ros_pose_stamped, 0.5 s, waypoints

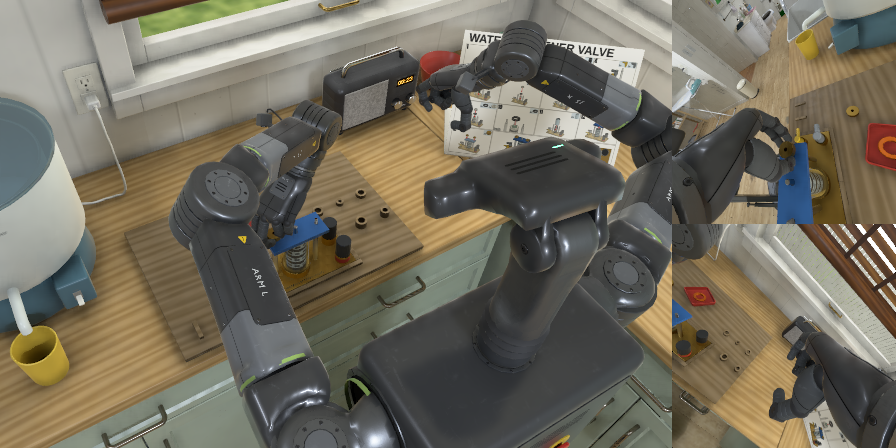R 457 -292 304, 0 1 -100, 98 21 0, 31, tips 16 15 107, 16 78 108, 6 44 74, -10 40 66, -21 39 60. L 468 54 158, 0 -1 -100, 42 -91 1, 20, tips 14 -30 124, 24 -65 125, 6 -65 126, -10 -42 56, -22 -42 51. Base. Camera -178 337 994, 55 -36 -75, -50 -87 5
right_pose: {position: {x: 0.4574, y: -0.2919, z: 0.3040}, orientation: {x: -0.630, y: -0.777, z: -0.002, w: 0.002}}
right_gripper: {position: 0.0311}
right_thumb: {thumb_x: 0.0157, thumb_y: 0.0149, thumb_z: 0.1074}
right_index: {index_x: 0.0159, index_y: 0.0782, index_z: 0.1076}
right_middle: {middle_x: 0.0060, middle_y: 0.0438, middle_z: 0.0742}
right_ring: {ring_x: -0.0099, ring_y: 0.0403, ring_z: 0.0659}
right_little: {little_x: -0.0211, little_y: 0.0393, little_z: 0.0597}
left_pose: {position: {x: 0.4684, y: 0.0542, z: 0.1577}, orientation: {x: 0.977, y: 0.213, z: -0.001, w: 0.003}}
left_gripper: {position: 0.0202}
left_thumb: {thumb_x: 0.0145, thumb_y: -0.0300, thumb_z: 0.1238}
left_index: {index_x: 0.0239, index_y: -0.0654, index_z: 0.1252}
left_middle: {middle_x: 0.0058, middle_y: -0.0650, middle_z: 0.1256}
left_ring: {ring_x: -0.0105, ring_y: -0.0424, ring_z: 0.0558}
left_little: {little_x: -0.0219, little_y: -0.0416, little_z: 0.0507}
base: {forward: 0.0000, left: 0.0000, turn_left: 0.000}

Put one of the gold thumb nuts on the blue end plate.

right_pose: {position: {x: 0.4584, y: -0.2922, z: 0.3035}, orientation: {x: -0.629, y: -0.777, z: -0.001, w: 0.001}}
right_gripper: {position: 0.0301}
right_thumb: {thumb_x: 0.0155, thumb_y: 0.0156, thumb_z: 0.1074}
right_index: {index_x: 0.0156, index_y: 0.0776, index_z: 0.1076}
right_middle: {middle_x: 0.0060, middle_y: 0.0438, middle_z: 0.0743}
right_ring: {ring_x: -0.0099, ring_y: 0.0403, ring_z: 0.0654}
right_little: {little_x: -0.0217, little_y: 0.0391, little_z: 0.0589}
left_pose: {position: {x: 0.4670, y: 0.0529, z: 0.1560}, orientation: {x: 0.977, y: 0.213, z: 0.000, w: 0.003}}
left_gripper: {position: 0.0055}
left_thumb: {thumb_x: 0.0154, thumb_y: -0.0422, thumb_z: 0.1202}
left_index: {index_x: 0.0231, index_y: -0.0590, index_z: 0.1233}
left_middle: {middle_x: 0.0058, middle_y: -0.0558, middle_z: 0.1223}
left_ring: {ring_x: -0.0106, ring_y: -0.0423, ring_z: 0.0559}
left_little: {little_x: -0.0214, little_y: -0.0416, little_z: 0.0507}
base: {forward: 0.0004, left: -0.0003, turn_left: 0.000}
